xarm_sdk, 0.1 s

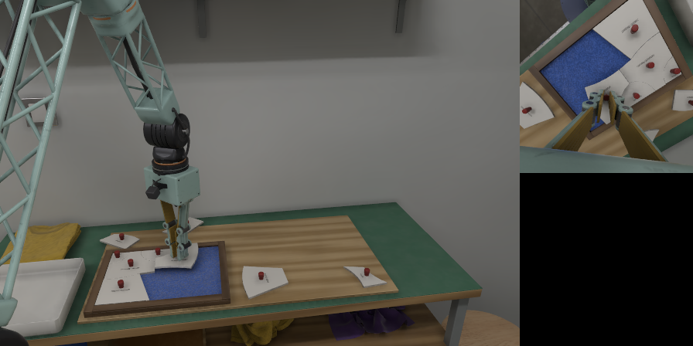R 557 -264 65, 0 0 -100, 70 72 0, 13. Base. Camera -423 -347 691, 91 -13 -39, -15 -99 -1
arm.set_servo_cartesian([556.9, -263.6, 65.3, -179.9, -0.3, 135.8])
arm.set_gripper_position(63)
base.move(0.0, 0.0, 0.0)

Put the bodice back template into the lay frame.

arm.set_servo_cartesian([556.9, -263.6, 57.3, -180.0, 0.0, 135.8])
arm.set_gripper_position(1)
